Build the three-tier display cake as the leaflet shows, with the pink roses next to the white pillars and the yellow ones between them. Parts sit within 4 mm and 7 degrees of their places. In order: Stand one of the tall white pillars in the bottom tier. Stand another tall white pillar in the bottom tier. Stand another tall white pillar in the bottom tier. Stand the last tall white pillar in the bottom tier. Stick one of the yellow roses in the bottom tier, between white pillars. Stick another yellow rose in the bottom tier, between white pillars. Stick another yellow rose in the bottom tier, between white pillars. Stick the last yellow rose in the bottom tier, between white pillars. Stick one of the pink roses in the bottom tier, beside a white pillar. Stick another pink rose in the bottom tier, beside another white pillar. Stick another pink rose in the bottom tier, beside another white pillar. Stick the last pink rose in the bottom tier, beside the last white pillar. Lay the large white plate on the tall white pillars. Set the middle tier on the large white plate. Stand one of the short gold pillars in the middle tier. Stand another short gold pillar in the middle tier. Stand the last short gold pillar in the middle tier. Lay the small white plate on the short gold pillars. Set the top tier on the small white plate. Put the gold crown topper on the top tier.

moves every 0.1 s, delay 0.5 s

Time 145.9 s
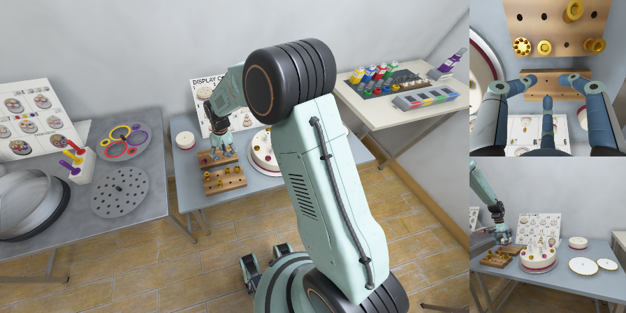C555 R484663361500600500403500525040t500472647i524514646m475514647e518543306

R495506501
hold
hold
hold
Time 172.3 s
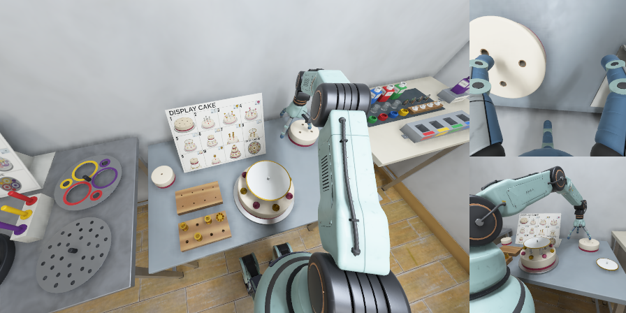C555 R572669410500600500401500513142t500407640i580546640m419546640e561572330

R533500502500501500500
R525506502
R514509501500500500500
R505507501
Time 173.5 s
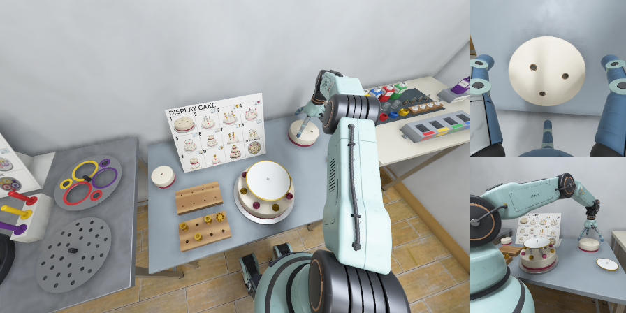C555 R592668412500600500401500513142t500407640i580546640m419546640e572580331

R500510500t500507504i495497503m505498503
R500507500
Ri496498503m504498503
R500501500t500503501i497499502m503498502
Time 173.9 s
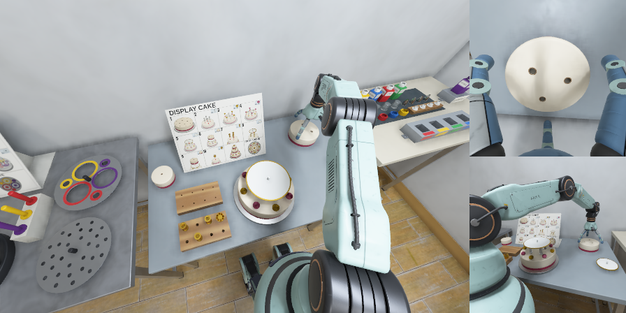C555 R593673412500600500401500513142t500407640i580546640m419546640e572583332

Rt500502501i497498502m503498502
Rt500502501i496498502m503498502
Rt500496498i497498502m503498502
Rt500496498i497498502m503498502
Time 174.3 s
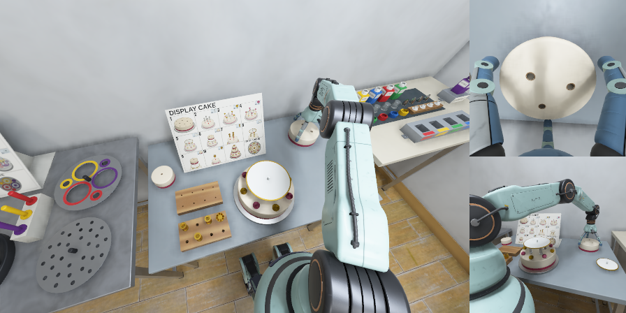C555 R593677412500600500401500513142t500412643i577544642m422545642e572586332

Ri502501499m503498502
Rt500505502i498499501
Rt500510504i492496503m508496503
Rt500513505i485491506m514492505
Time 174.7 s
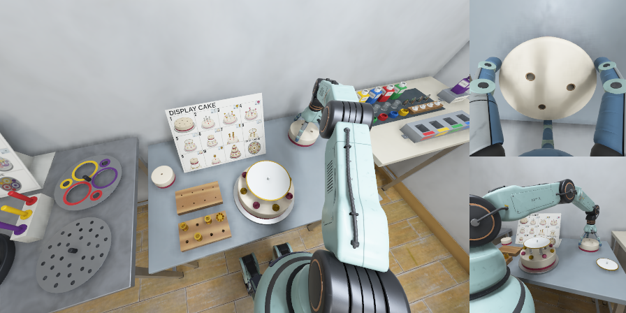C555 R593677412500600500401500513142t500415645i573542645m426543645e572586332

Rt500512504i483490506m516491505
hold
Ri484491505
hold
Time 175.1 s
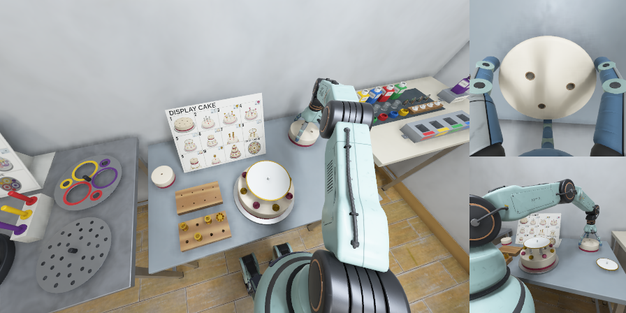C555 R593677412500600500401500513142t500415644i573542645m428541646e572586332

hold
R500494499
R499487498
R495479494
R490474487500499500500
R483471477500498500500
R477470469500497500500
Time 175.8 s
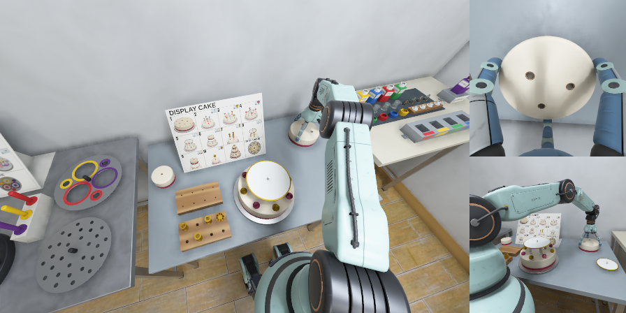C555 R593677412500600500401500513142t500417645i571541646m430540646e572586332

R474471465500497500500
R474473463
R474476463499498501500
R473478463499497501500
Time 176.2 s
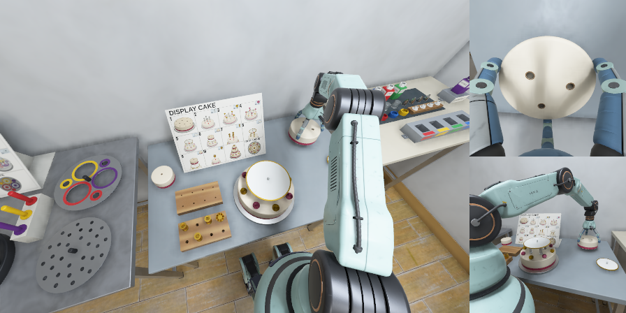C555 R591670409500600500401500513142t500417645i571541646m430540646e571575330

R473478462499497500500
R473479462499498500500
R472480463499498500500
R472480462499497500500
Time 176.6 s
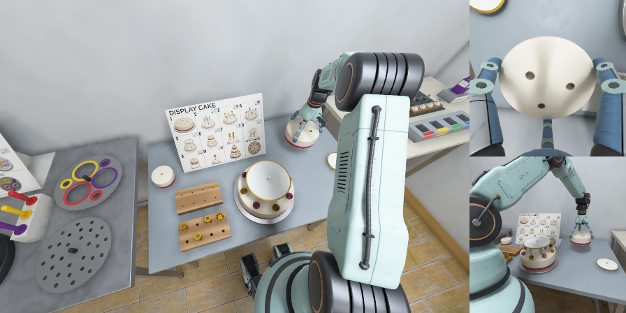C555 R579656392500600501400500509142t500417645i571541646m430540646e564551320

R472481462
R472482462499498501500
R472483461499497501500i485491505m516492505
R472484461499497500500
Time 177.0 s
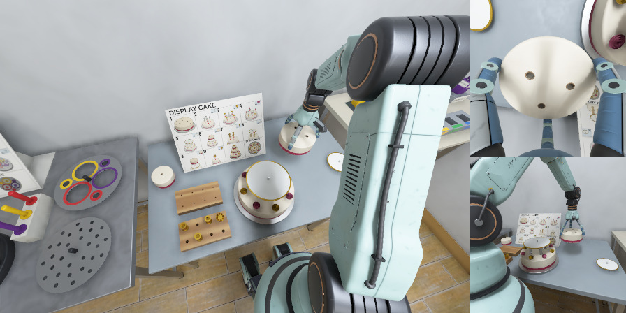C555 R568647375500600501400500505142t500417645i571541646m430540646e557535307

R472486462499498500500
R471487461499498500500
R471489460499497500500
R471492461
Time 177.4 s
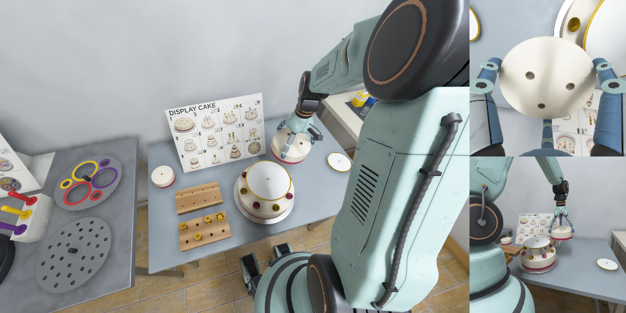C555 R555639358500600501400500501142t500417645i571541646m430540646e551523292

R475497466499498501500
R480502473499498501500
R487507483
R493510491499499500500
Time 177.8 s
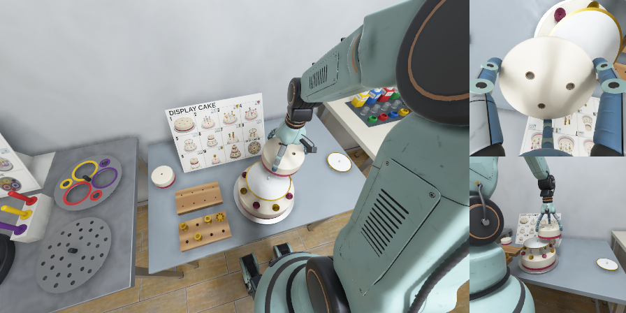C555 R543634341501600501400501498142t500417645i571541646m430540646e547515277

R497507497
hold
hold
hold
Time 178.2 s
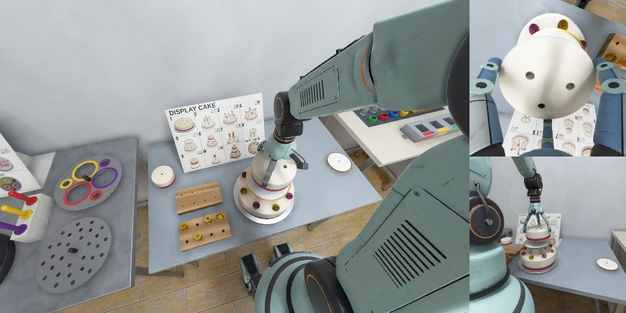C555 R534633327500600501400500495142t500417645i571541646m430540646e547511265

R500502501
R500506501
R500507500
R500506500
R500507500
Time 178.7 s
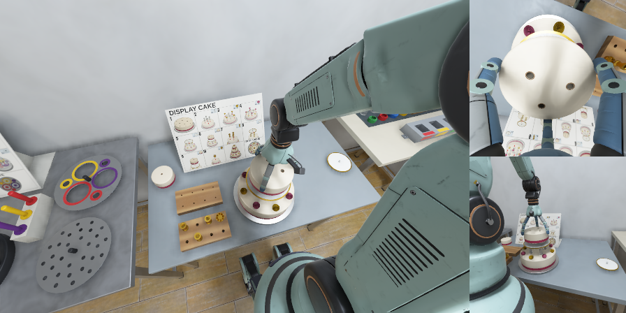C555 R532636326500600500400500494142t500417645i571541646m430540646e546512266

R501509500
R501507500
R500504500
R500502500
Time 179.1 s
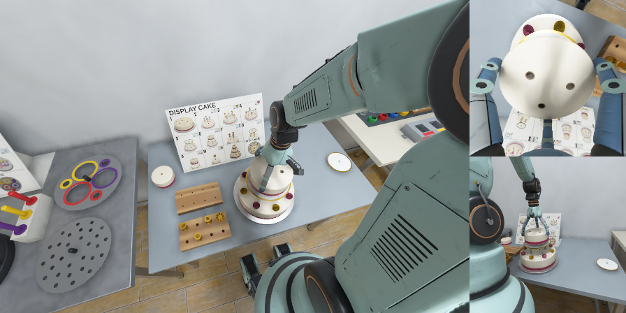C555 R532638326500600500400500494142t500417645i571541646m430540646e546512268

hold
hold
hold
R500500500t500505502i493495503m508496503
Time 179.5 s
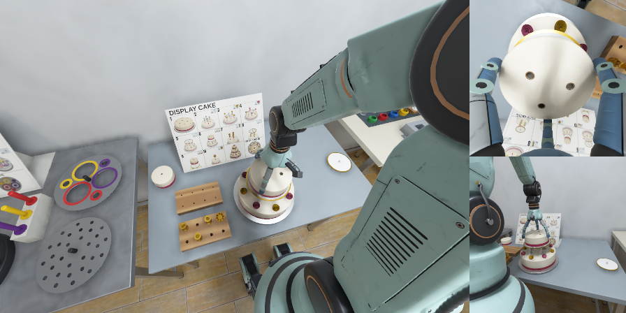C555 R533641326500600500400500494142t500417645i571541646m430540646e545513270

Rt500499500i500500501m500500501
Rt500498500i502501500m498501500
Rt500497498i503502498m497502498
Rt500492494i507504494m492504494
Rt500491494i508505494m491505493
Rt500494497i505504496m494504496
Rt500499499
Rt500501501
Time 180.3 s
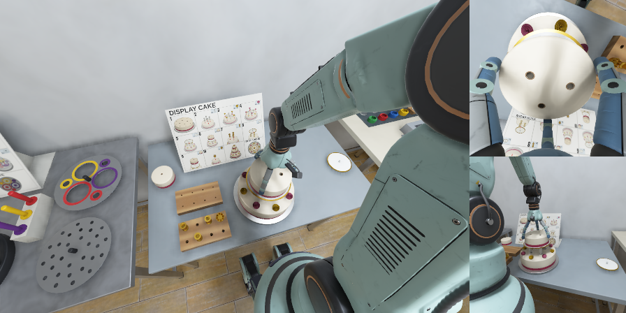C555 R533642326500600500400500494142t500415645i574542645m427542646e545513271

hold
hold
hold
R500497500i500499500
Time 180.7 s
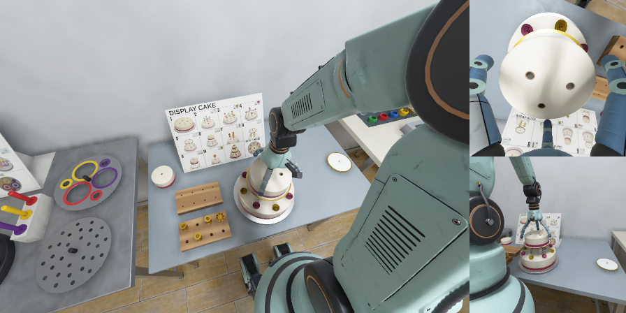C555 R533642326500600500400500494142t500406639i581546640m420546640e545513271

R500490500
R498483497
R496478491
R490481480t500513507i490495507m512493507
R481491467
R474501460t500511505i490495506m511493505
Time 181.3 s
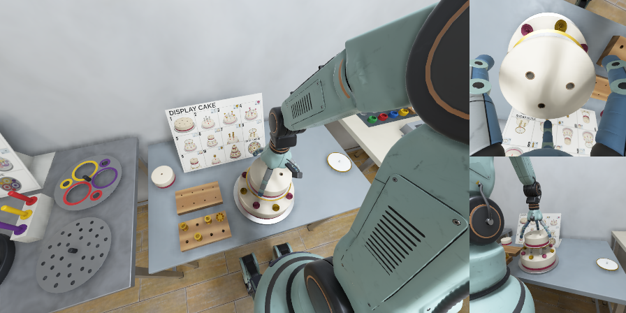C555 R533642326500600500400500494142t500407640i581547640m419547640e545513271

R470508459t500506501i489494502m509495502
R468512462500501501500t500505500i490494501m511494501
R466515465t500504500i491494500m510495500
R463517467t500507499i491495499m509495499
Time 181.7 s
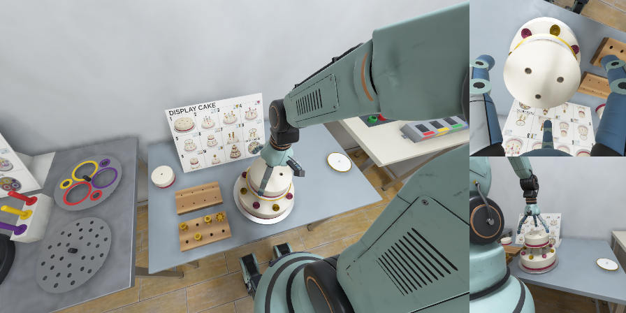C555 R531634323500600500400500494142t500407641i580546640m420546640e547510261

R462518470499501500500t500509499i491495499m508495499
R461519472t500509500i491495500m509494500
R460520475t500509500i490494500m510494500
R458522477t500508500i489494500m511494500
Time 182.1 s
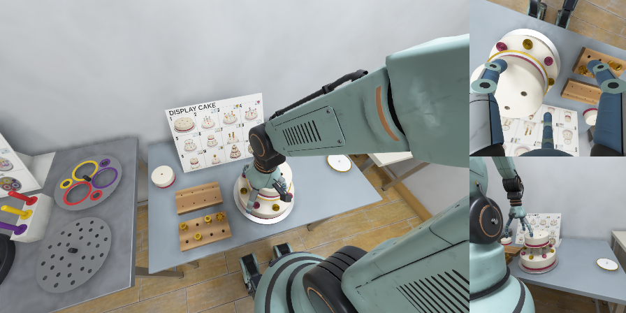C555 R518636304500600501400500495133t500423647i564537647m437537647e550509255

R456523479499501501500t500508500i490494500m510494500
R455523482t500509500i490494500m510494500
R456524485500501501500t500509500i490494500m510494500
R459524488t500509500i490494500m511494500
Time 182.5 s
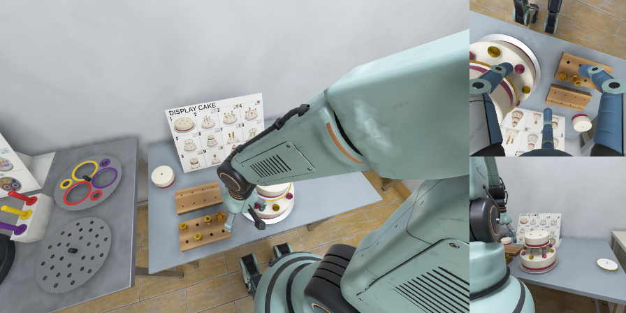C555 R503644291501600501400501496109t500433646i553531646m448530647e544511261

R466521492t500510500i490494500m511494500
R475519496t500512500i490494500m510494500
R484516498t500512500i496497500m505497500
R492510499t500512500i495497500m503498500
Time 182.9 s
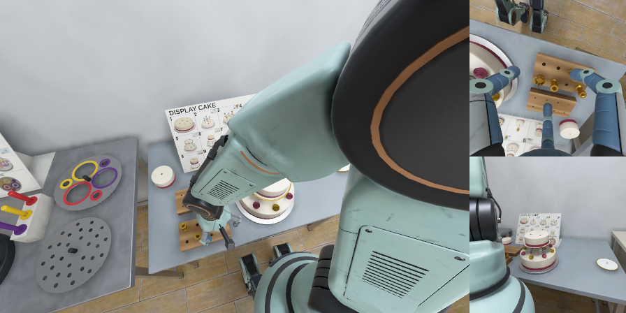C555 R485653282501600500400501497083t500444647i540523647m461523647e527516267

Rt500512500
R500501500t500502499i494497498m506497498
Rt500504500i499500500m501500500
Rt500504499i496498499m504498499
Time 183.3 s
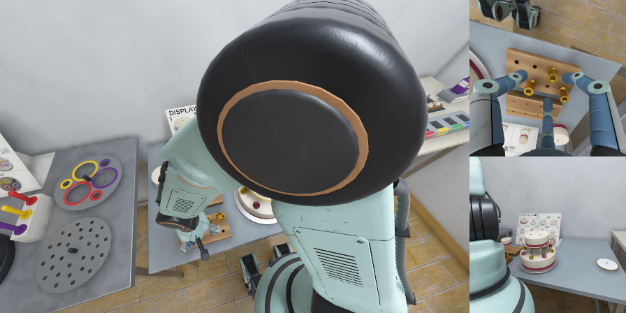C555 R470662277501600500400501497055t500457647i528516647m473515647e511523270

R500502500t500503501i501501501m498501501
R500506500t500502499i496498499m503498499
R500510499t500500501i502501501m498501501
R500513499
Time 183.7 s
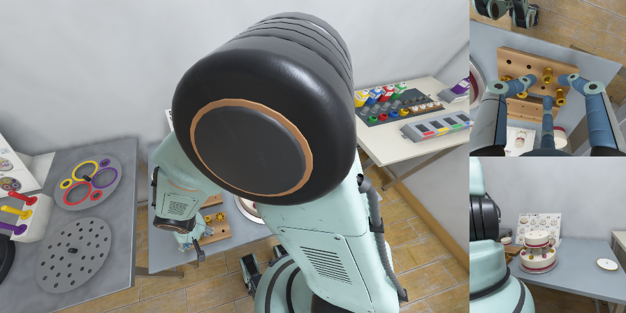C555 R468665277500600500400500497039t500470646i523513646m477513646e508525271

R500513500
R500510501
R500507500t500506500i495497500m505497500
Ri495497500
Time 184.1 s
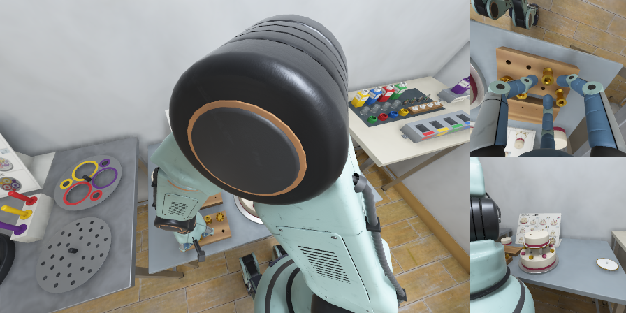C555 R468666277500600500400500497035t500473646i521513646m479512646e507526271

R500501500t500507500i495497500m505497500
Rt500506500i495497500m505497500
Rt500506500i495497500m505497500
Rt500507499i495497499m505497499
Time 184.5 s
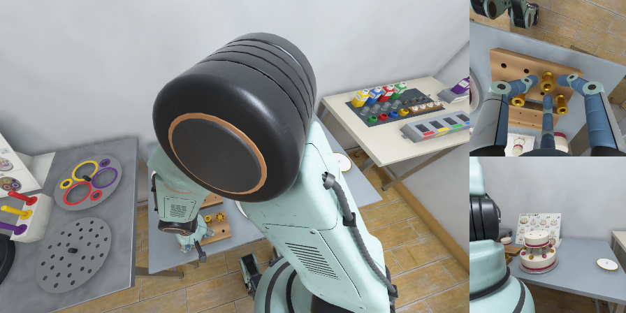C555 R468671277500600500400500497037t500473647i523513647m478513647e503529273

Rt500504498i496498498m505497498
R500497500t500507496i491494495m510494495
R499491500t500511494i486491492m515491491
R500481500t500512494i486491492
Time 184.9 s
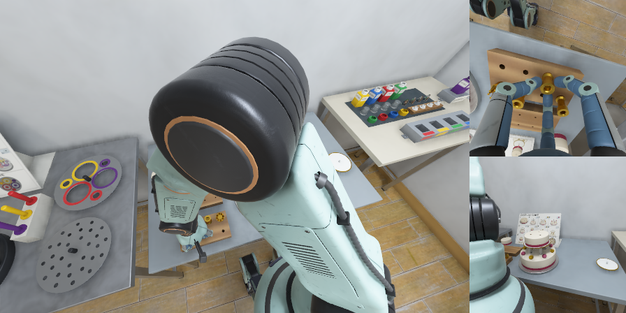C555 R468672277500600500400500497023t500481647i517510647m483510647e502530273

R501473501
R507465504t500511495i485492492
R516460510
R525460515
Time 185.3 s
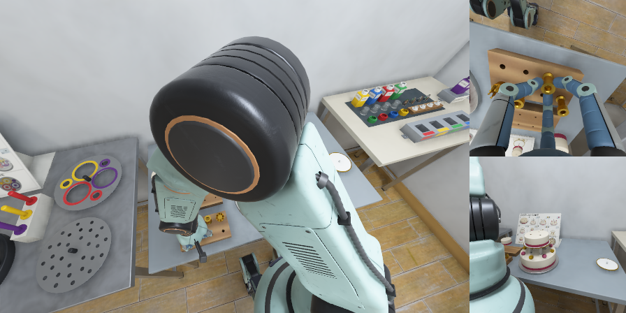C555 R468672277500600500400500497019t500483647i516509647m484509647e502529273

R531462519
R535467521
R536471522
R538472523
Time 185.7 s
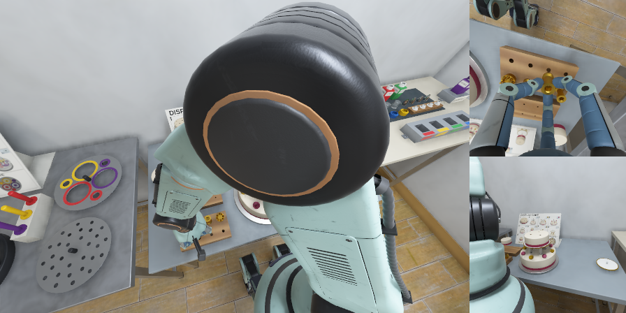C555 R469660278500600500400500497018t500484647i516509647m485509647e512522270

R538474523500501499500
R540476525
R541477525500500499500
R541478526
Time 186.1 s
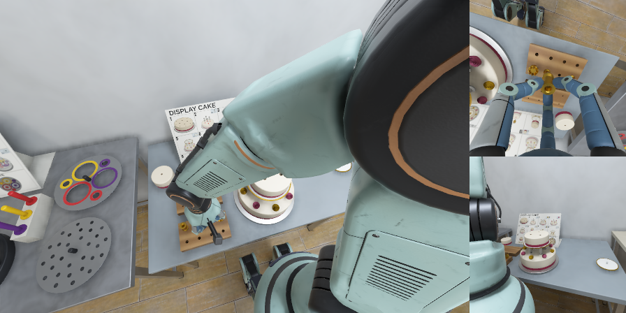C555 R481644286499600500400499497018t500484647i516509647m485509647e532514265

R541481526
R543482527
R543483527
R544485528
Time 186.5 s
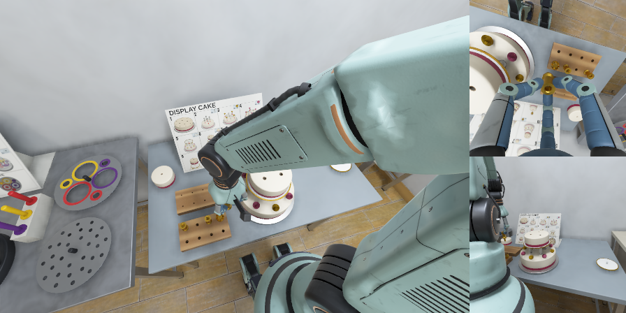C555 R498632296499600500400499498018t500484647i515509647m485509647e547510257

R544489527500500499500
R541495525
R535501522
R525507516
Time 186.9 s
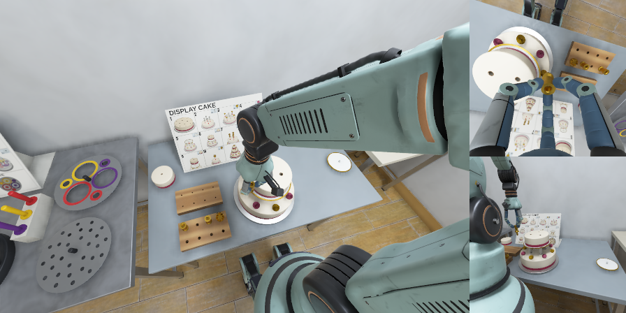C555 R515624307499600500400499498018t500484647i515509647m485509647e553508249

R515511510
R507510505
hold
hold
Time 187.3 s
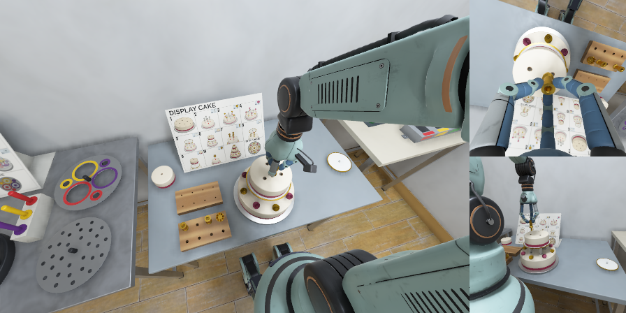C555 R534618319499600499400499498018t500484647i515509647m485509647e551508248

hold
R501505500
R502509500
R501510500
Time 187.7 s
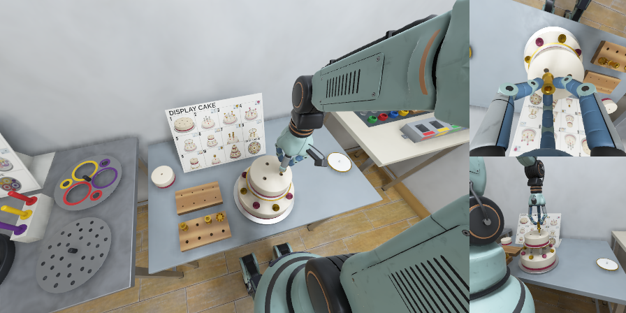C555 R541622323500600499400500498018t500484647i515509647m485509647e549509253

R500509500
R500510500
R500510500
R500509500
